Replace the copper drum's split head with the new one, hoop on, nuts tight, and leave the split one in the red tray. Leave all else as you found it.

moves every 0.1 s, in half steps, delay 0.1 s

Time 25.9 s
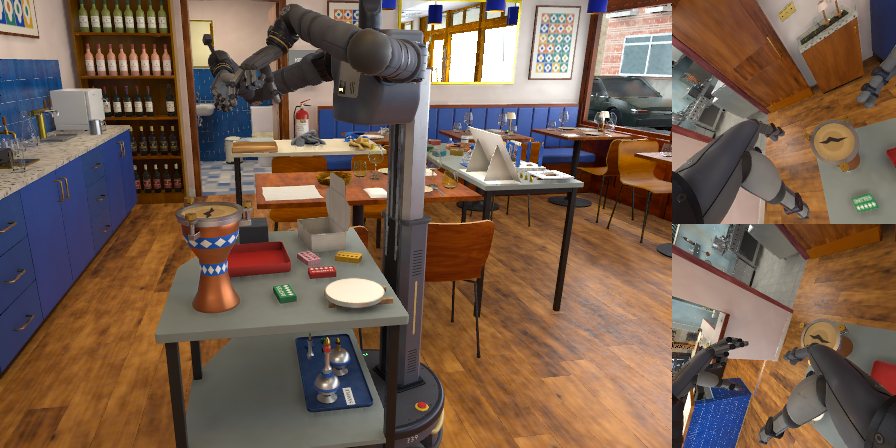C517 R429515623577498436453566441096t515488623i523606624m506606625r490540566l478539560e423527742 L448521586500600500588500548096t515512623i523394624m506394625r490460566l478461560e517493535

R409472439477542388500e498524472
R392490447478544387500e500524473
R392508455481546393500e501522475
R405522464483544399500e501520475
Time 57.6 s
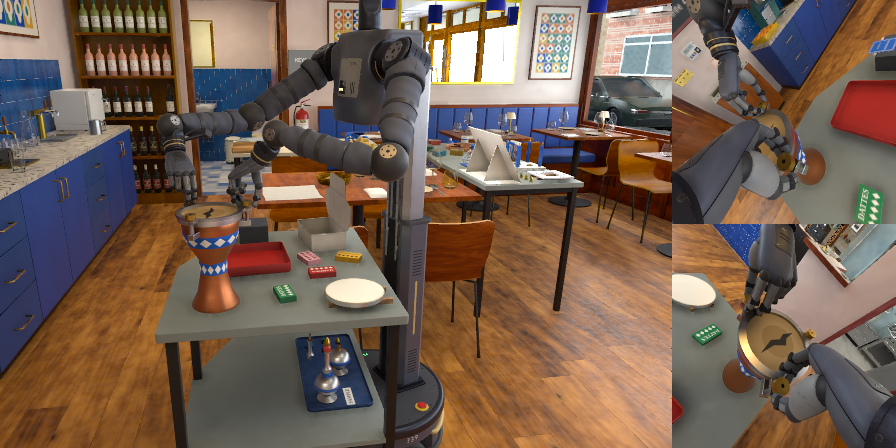C517 R394591606500600500547500412019t515530624i524564625m507564625r490542556l478542551e428542687 L438591595500600499592499461026t515474625i524432626m507433626r490460566l479461559e532555554

Lt501488497i499506498m500506498r500500498l500499499
Lt502481494i499510498m500509497r500500497l500500497
Lt501480493i499511497m499509496l501500497
Lt501482494m499508497r500500497l501499497
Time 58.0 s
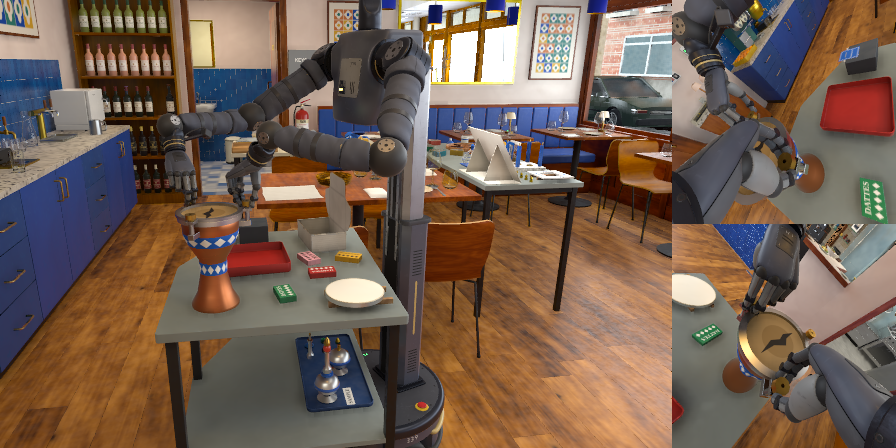C517 R394591606500600500547500412019t515530624i524564625m507564625r490542556l478542551e428542687 L438591595500600500585500447020t515470624i524435625m506436625r490459564l479461557e530552552

L501498501500490500500t501485495i498509497r500500497
L500498503500474500500t501486496i498508498m500506498l500500498
L500498503500448500500t502488497r500500497l500500498
L501498501500418500500i499507498m500505498l500500498
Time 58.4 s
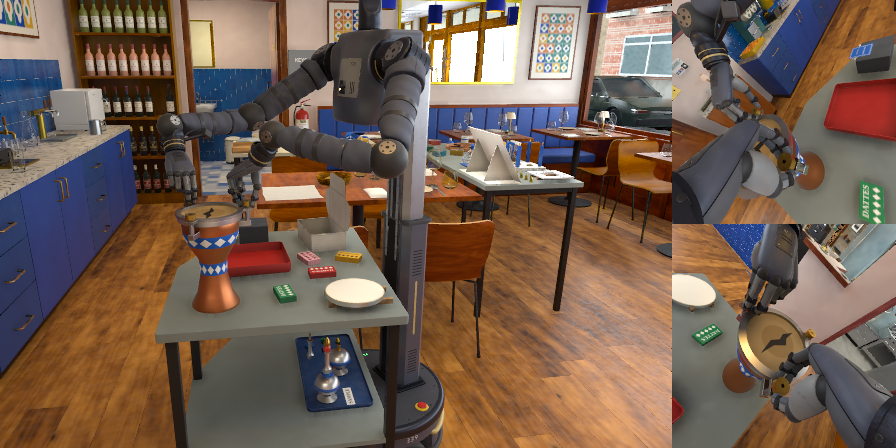C517 R394591606500600500547500412019t515530624i524564625m507564625r490542556l478542551e428542687 L438591595500600500591500459020t514470624i524435625m506436625r490460561l479460555e531553552

L501496501500402500500t502489497i499506498r500499497l500499498
L500496503500396500500t501490498m500504499r500499497l500499498
L499498501499396501500t501491498i499506499m500503499
L499498501499396501500r499499498l500499499
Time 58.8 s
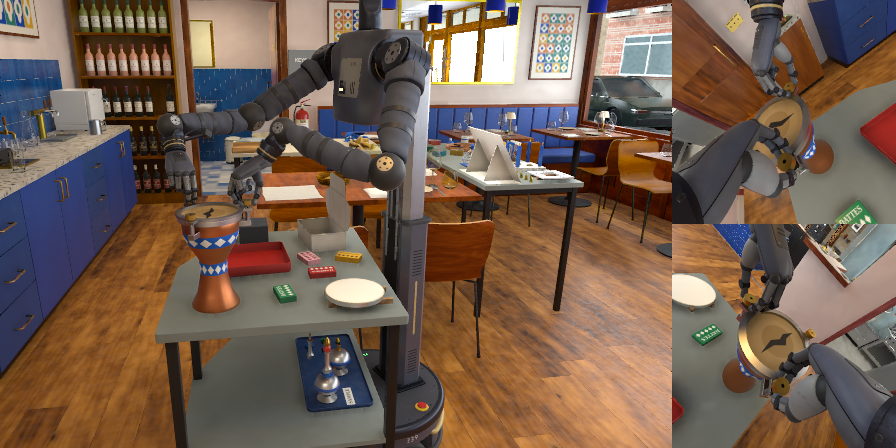C517 R394591606500600500547500412019t515530624i524564625m507564625r490542556l478542551e428542687 L438591596500600501593500537021t515471624i524435625m506436625r490459557l479459552e530566568

L500498503500414500500t501491498i499505499l500499499e456528573
L500498503499442499500t501493498i499504499m500502499r500499499
L500494500499470499500t501494499i500503499r500499500
L500486500t500495499m501501500r500500501l501501501
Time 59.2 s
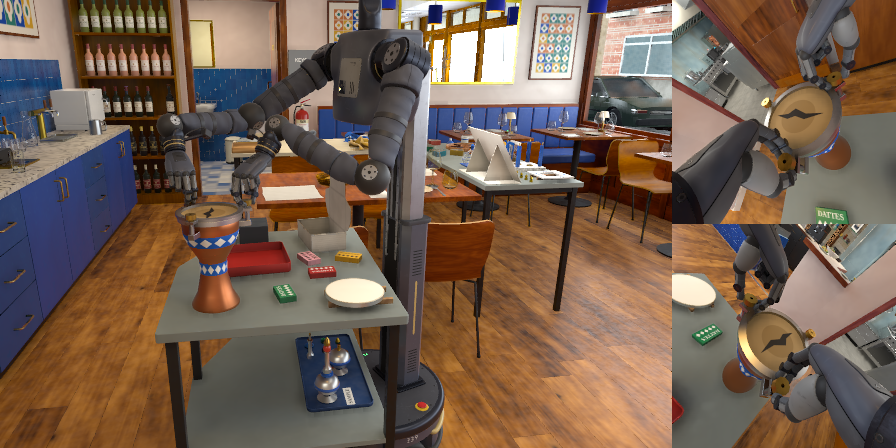C517 R394591606500600500547500412019t515530624i524564625m507564625r490542556l478542551e428542687 L438590596500600501567500574021t515471624i524434626m506436625r490458556l478458551e523570580

L501482499499498499500
L500482500i499504499r500500501
L500486500m500502499r500500501l500500501
hold
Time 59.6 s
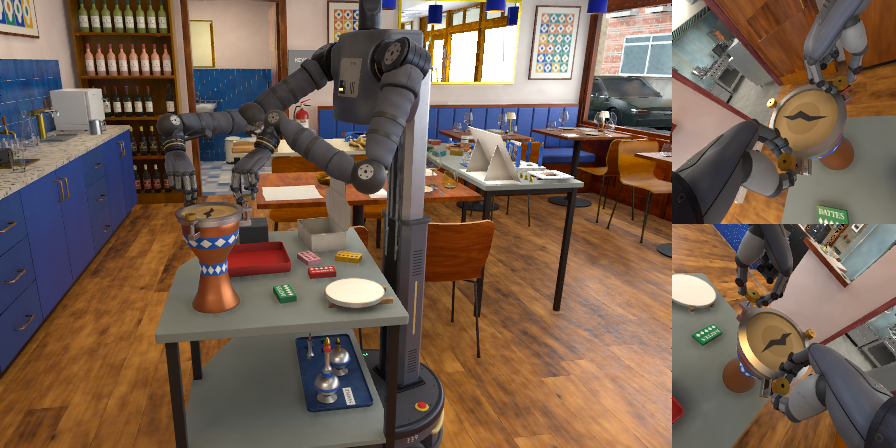C517 R394591606500600500547500412019t515530624i524564625m507564625r490542556l478542551e428542687 L438587596500600500566500575022t514471624i524434625m507435625r490458557l479459552e521569580

Lt501495499i499503499r500500501l500500501
hold
Lt501494498i500504499
L508500490t501493498m500503499
